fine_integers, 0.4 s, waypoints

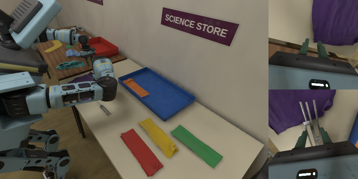R 519 -54 55, 0 0 -100, 100 4 0, 45. L 584 238 91, 0 -21 -98, -100 1 0, 29. Base. Camera 105 -842 714, 53 58 -62, 75 -66 2
51880,-5445,5491,-21721,-22689,-33,4529,58448,23792,9058,20944,-21214,2226,2897,0,0,0

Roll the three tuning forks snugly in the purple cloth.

51187,943,5547,-21459,-22904,-29,3944,58438,23801,9051,20942,-21214,2232,2897,-1,-4,0
